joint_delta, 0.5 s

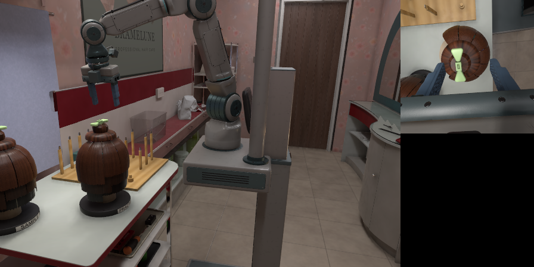R joints -58 16 -26 99 -3 74 126, 433 235 1184, -1 -20 -98, -100 5 0, 70. Torso joints 597. Base. Camera -76 1142 1355, 19 -94 -27, -98 -20 2

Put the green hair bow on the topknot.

R490462500505484532510500 B500500500
